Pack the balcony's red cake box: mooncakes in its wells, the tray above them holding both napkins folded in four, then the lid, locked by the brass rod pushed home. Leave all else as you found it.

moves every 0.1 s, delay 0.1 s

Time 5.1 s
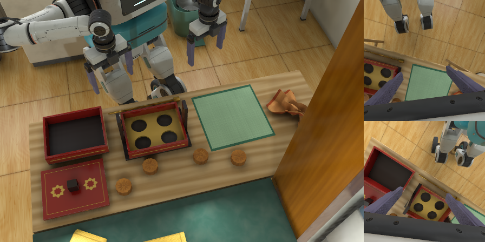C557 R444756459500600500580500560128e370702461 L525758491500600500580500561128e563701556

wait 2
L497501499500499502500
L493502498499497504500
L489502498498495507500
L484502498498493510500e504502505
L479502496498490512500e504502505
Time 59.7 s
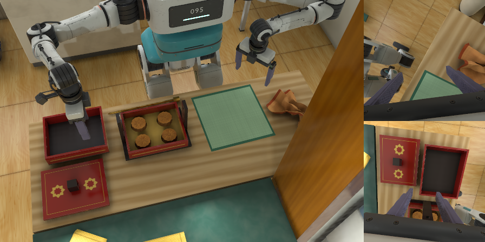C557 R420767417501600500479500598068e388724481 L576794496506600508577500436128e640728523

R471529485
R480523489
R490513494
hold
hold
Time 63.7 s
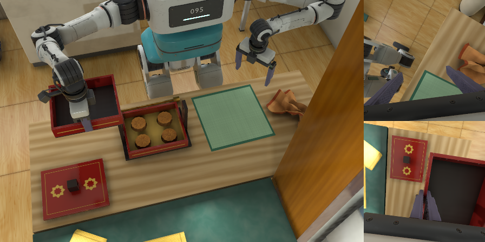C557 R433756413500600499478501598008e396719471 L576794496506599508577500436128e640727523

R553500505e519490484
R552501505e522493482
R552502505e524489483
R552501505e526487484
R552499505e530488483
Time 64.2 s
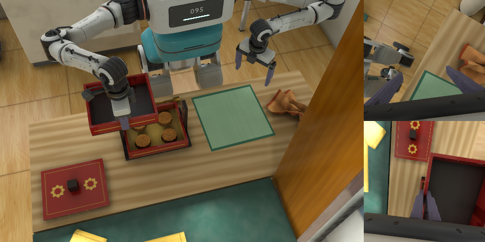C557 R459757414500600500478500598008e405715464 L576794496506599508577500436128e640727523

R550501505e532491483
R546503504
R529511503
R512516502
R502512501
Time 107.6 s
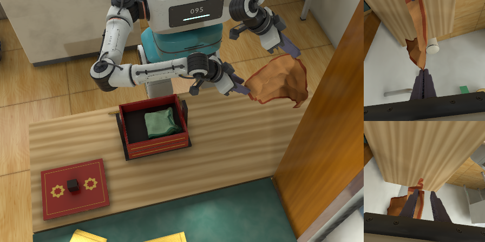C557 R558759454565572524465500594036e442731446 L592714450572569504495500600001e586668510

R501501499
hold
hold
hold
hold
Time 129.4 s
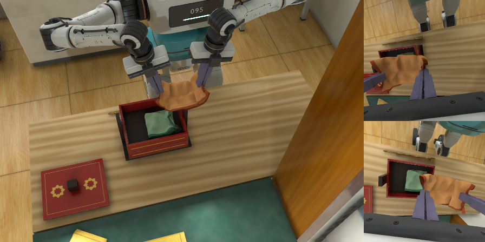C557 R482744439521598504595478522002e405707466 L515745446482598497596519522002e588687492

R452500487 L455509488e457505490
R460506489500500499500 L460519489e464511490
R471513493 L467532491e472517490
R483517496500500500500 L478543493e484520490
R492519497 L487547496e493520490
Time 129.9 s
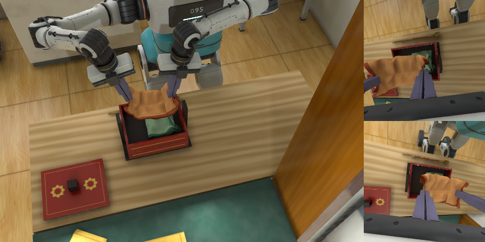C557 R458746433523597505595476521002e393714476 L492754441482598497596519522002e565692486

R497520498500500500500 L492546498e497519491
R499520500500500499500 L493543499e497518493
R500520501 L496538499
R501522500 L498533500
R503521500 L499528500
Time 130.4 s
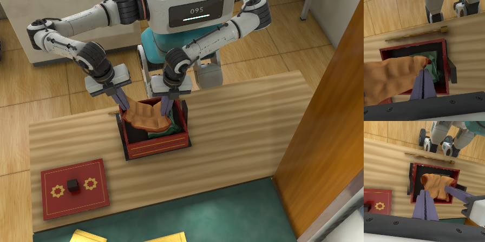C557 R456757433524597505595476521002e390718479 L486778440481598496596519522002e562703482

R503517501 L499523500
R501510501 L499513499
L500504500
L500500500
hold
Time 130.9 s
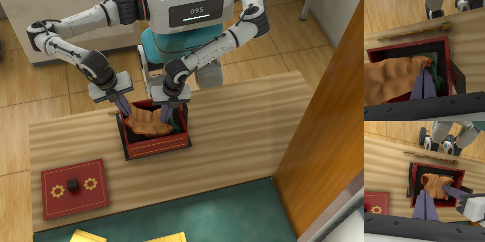C557 R457764433524597505595476521002e389721480 L486788440481598496596519522002e562708480

hold
hold
hold
L500500500500500500513
hold
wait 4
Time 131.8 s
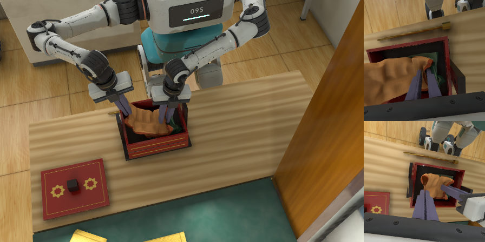C557 R457764433524597505595476521002e389721480 L486788439481598496596519522015e562708480

hold
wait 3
L502487500
L505473501
L510461503e509477507
R501502500 L513454504e512473510
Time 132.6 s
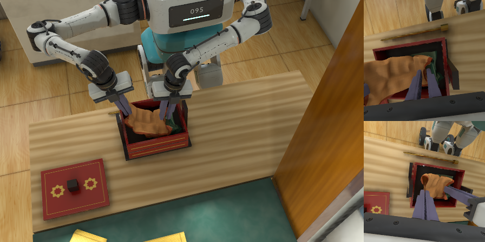C557 R457764433524597505595476521002e389721480 L487781440481598496596519522015e563705481

R504511501500500501500 L517455508499503499500
R510521502499499504500 L522462514499509499500
R522521505498499508500 L526478521497520497500
R534517508497500513500e527487471 L529493526495530496500
R540515510496500516500 L531501529494535495500
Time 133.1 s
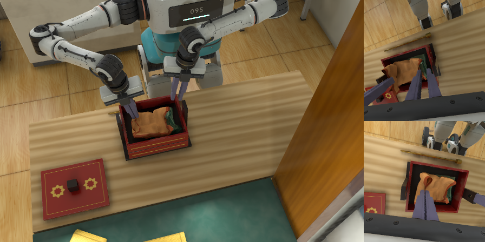C557 R464772434515599504596485522002e392721476 L499762447483598495599517500015e575694486

R540515510495500517500 L532504531494536495500e534496510
R534520509496500516500 L532506532494536495500e534498512
R526523508496500514500 L531507531494536495500e533501512
R518523505497500509500 L527510531494536495500
R510521503498500505500 L522514530495535496500
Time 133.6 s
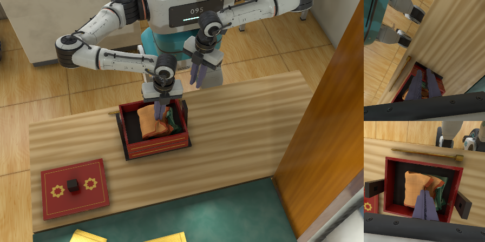C557 R482783439485599497596516522002e417714456 L517765464487599492576505436015e595692491

R504513501 L514520529496534500500
L507526527497533503500
L503525523498527503500e516520501
L500519516499519502500e510514500
L500510509500511501500e505507500
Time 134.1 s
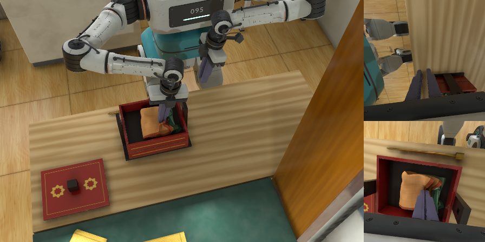C557 R484787439482598496596518522002e422715453 L523776478481598493528499404015e609702494

hold
L500500500
hold
hold
R502500501500500503500
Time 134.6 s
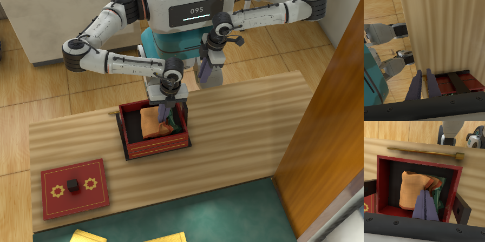C557 R484787439482598496596518522002e422715453 L523778479480598495522500402015e610703494

R504500501499500506500
R507500501497500509500
R508500502497500510500
R507500502498500509500
R504501501498500506500
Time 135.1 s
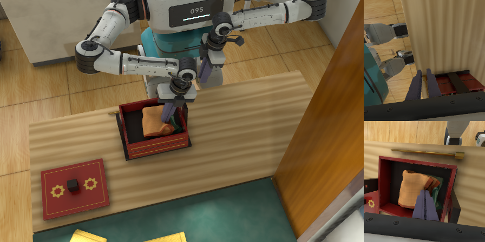C557 R487787440469595493592532521002e432714450 L523778479480598495522500402015e610703494

R502501501499500503500
hold
R500500500
hold
R500500500500500500513 L500500500500500500519
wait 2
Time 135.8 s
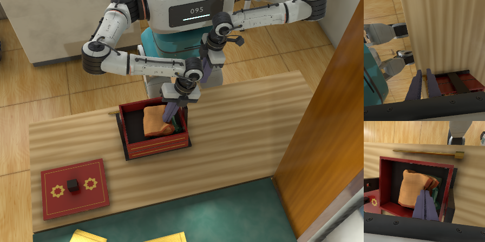C557 R488787440465593492591536521002e437713449 L523778479480598495522500402015e610703494

hold
hold
hold
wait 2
R504489501e504490502
R507478502500498500500e506480504
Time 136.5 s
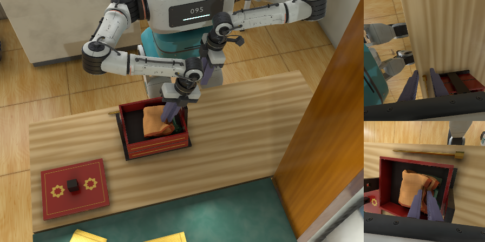C557 R488787440465593492591536521015e437713449 L523778479480598495522500402034e610703494

R505477501502490499500e499478506
R500482499505481497500e489486506
R495489497506474496500
R491495497507470496500
R490498497507468496500
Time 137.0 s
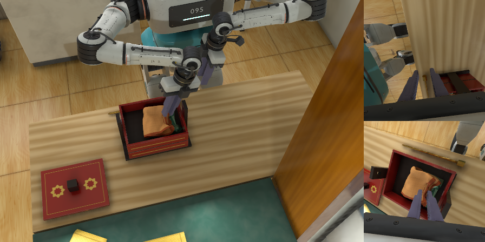C557 R489778440471595489583531546015e434706452 L523778479480598495522500402034e610703494

R490498498507468496500
R490498498508468496500
R490498498508468496500e473506510
R490498498507468496500
R489498498507468496500
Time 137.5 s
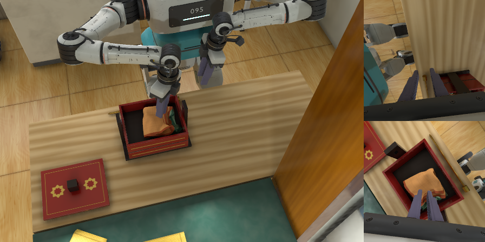C557 R483776439486599490543515589015e418710456 L523778479480598495522500402034e610703494

R489498499507468496500
R489498499507469496500
R491498499506473497500
R493498499505479498500
R496499500503488499500
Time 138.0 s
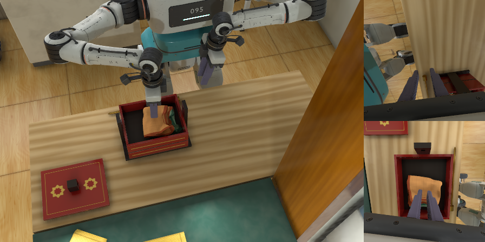C557 R477775438499600499484501599015e407715462 L523778479480598495522500402034e610703494

hold
R500500500500499500500
hold
hold
R500500500500501500540
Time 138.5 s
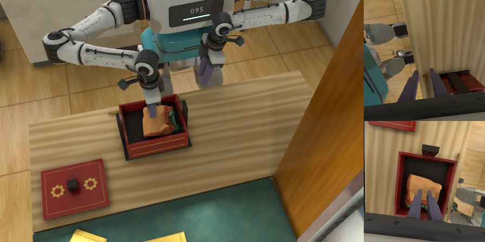C557 R476775438500600500477499597015e406716462 L523778479480598495522500402034e610703494

R500500500500500500540
R500500500500500500540
R500500500500500500540
R500500500500500500540
R500500500500500500531
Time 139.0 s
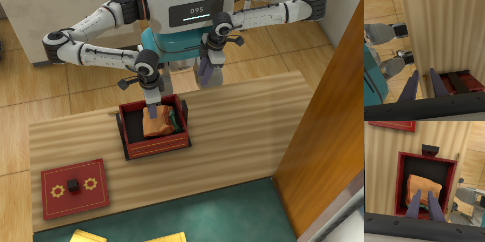C557 R476775438500600500477499597031e406716462 L523778479480598495522500402034e610703494

hold
hold
hold
hold
R500502500
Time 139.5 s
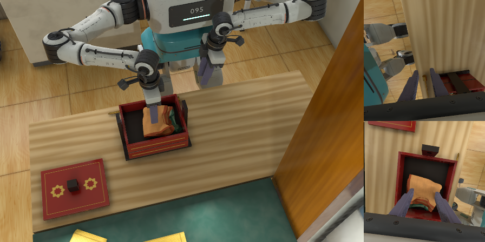C557 R476775438500600500477499597062e406716462 L523778479480598495522500402034e610703494

R499510500
R498519500e496504502
R498525499
R498527499
R498526500499501500500
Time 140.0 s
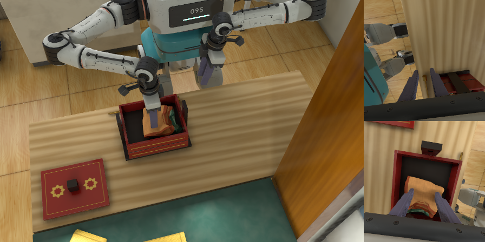C557 R476784438500600501477499597062e405718463 L523778479480598495522500402034e610703494

R498521500
R498512500
hold
hold
hold
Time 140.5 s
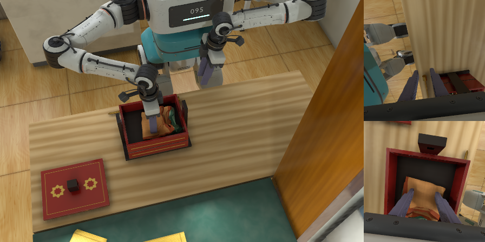C557 R475791438500600500478500598062e404722463 L523778479480598495522500402034e610703494

hold
hold
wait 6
R500489500
R500477500
R500469500500503500500
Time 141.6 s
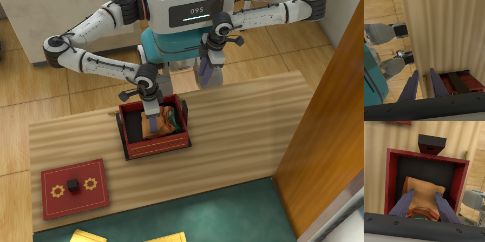C557 R475789438500600500478500598062e404721463 L523778479480598495522500402034e610703494

R499467500500506500500e501486502
R498472499500511500500e501487502
R498479499501516500500e500490502
R497482500501517500500
R497482499500517500500
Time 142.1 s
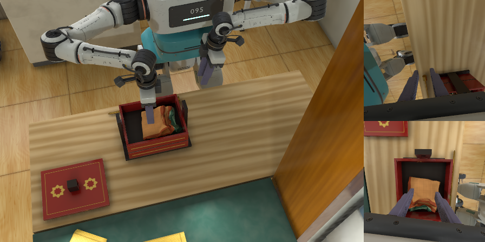C557 R474774438500600500494500600062e404715464 L523778479480598495522500402034e610703494

R497481499500517500500
R497483499500516500500
R498486500500514500500
R499489500500511500500
R499494500
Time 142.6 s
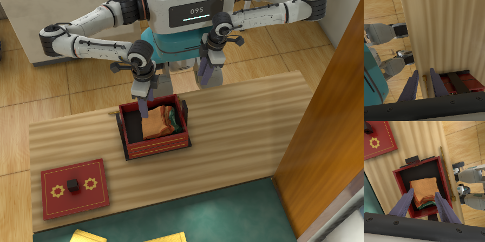C557 R473765438500600500525500597062e404711465 L523778479480598495522500402034e610703494

R499498500
R500500500500500500500
hold
hold
R488505489499505500500 L497502500
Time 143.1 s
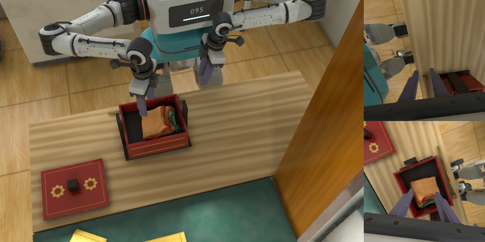C557 R473763438500600500529500596062e404711465 L523778479480598495522500402034e610703494

R476509478499511499500 L493503499
R467512470499516498500 L490504498
R464513466498518498500 L488505498
R462514465497518498500e485507513 L486506498
R462514465497518498500 L484507498
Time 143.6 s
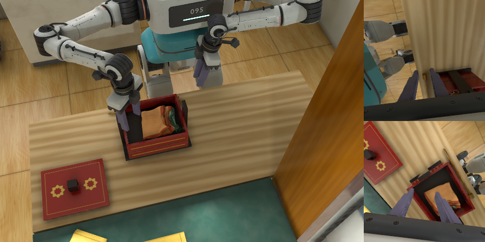C557 R457768424503600497552501585062e398716470 L518780478480598495522500402034e606704491

R462513465497518498500 L483507498
R461514465497519498500 L482507497
R461514464497519498500 L481508497
R462513464497518498500 L481508497
R462513464497518499500 L482508497
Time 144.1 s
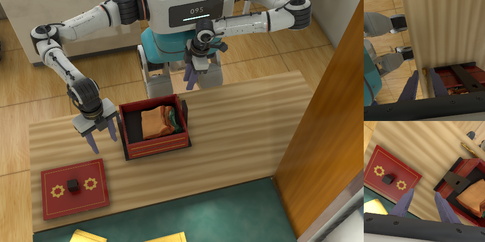C557 R435776405505600491579501562062e393720474 L508784477480598495522500402034e597705486

R462513465497518499500 L484507497e484501494
R462513465497518498500e506501494 L486505498e487501495
R463513465497518498500e508500491 L488504499500500501500e489500497
R468511468497516499500 L491504499e491502497
R475509475497513499500 L494503499e494502498
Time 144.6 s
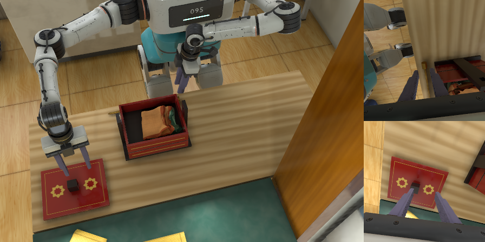C557 R413783387505599486595500531062e396721471 L500787476480598495522500402034e588706483

R486505485 L497501499
R496501494499502500500
hold
L500500500
hold
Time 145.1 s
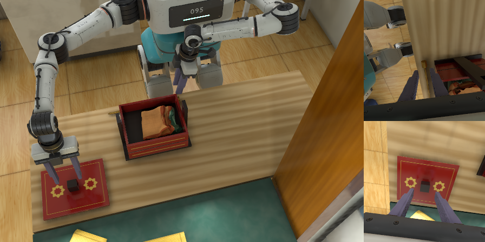C557 R408785382504599484597500523062e399722467 L499788476479598495522500402034e586707482

hold
R500509500500500500486 L500513500500500500497
R500519500 L500526500
R500528500 L500532500
R501529500 L501532500500499500500
R501526500499500500500 L500526499
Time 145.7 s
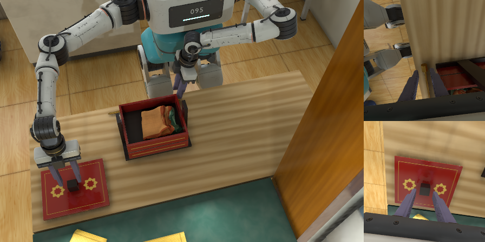C557 R408793382504599484597500523048e399725468 L499797476480598495522500402034e585712481

R500520500 L500518500
R500511500 L500509500
hold
hold
hold
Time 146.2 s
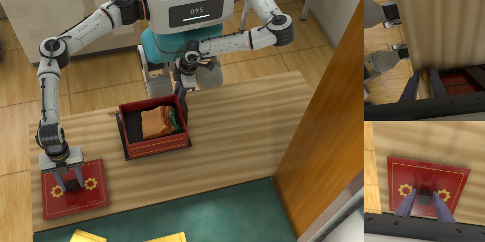C557 R408802382504598483597500523048e398728468 L499806476479598495523500403031e584717479

R500500500500500500460 L500500500500500500469
R500500500500500500460
R500500500500500500460
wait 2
R500500500500500500468
hold
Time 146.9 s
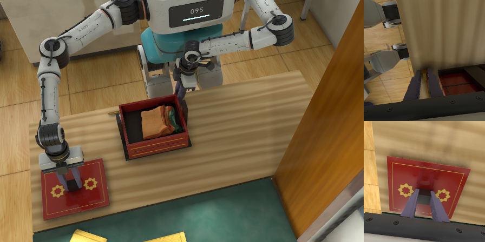C557 R408802382504598483597500523032e398728468 L499806476479598495523500403019e584717480

hold
R500486500 L500485500e500489502
R500470500 L500469500e501482504
R501455500 L499455500500500500500e505478506
R500448500 L501448499e508475509
R500445500 L507447494e513477511
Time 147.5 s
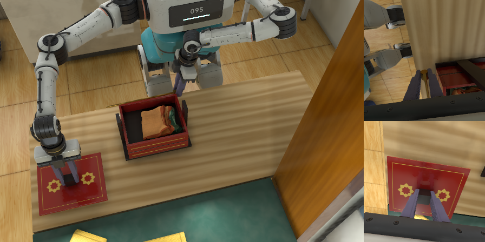C557 R408787382504598483597500523032e398724468 L499791476481598496523500403019e585710481

R502445501 L515453489500500501500e519482512
R508448506 L527469480500500502500
R516453513 L538485472
R526465522e493488509 L545496472499500502500
R534477529e489492513 L549500477
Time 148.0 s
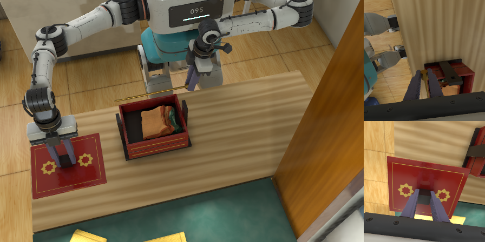C557 R413760385504598482597501522032e400715468 L513773466479598496522501403019e598704487

R538489534e488499512 L552501489
R540497535e489502511 L554500501
R541501536e492502508 L554500508500500500500
R541502537e495501505 L554500511
R542502536e498498503 L554500512
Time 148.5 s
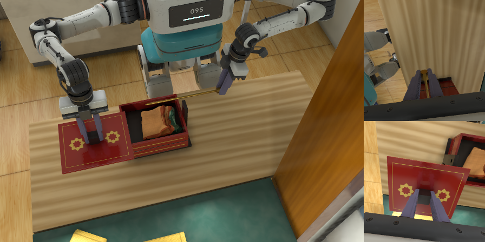C557 R435756403503598482597501522032e394714475 L542774463478597495522500402019e621709500

R542501536 L554500512
R542501536 L554501512
R542501535 L553501510
R542501535 L550501505e517509535
R542501536 L544501497e511505526
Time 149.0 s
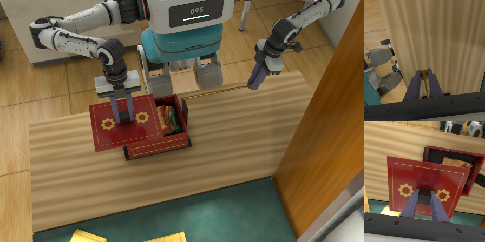C557 R458757422503598482597501522032e395712474 L572774468478597495522501402019e638715522

R540502535 L526501485e502503504
R537504532 L508502478e496501488
R525511521 L500502483e496499489
R512516510 Le499500497
R503512504
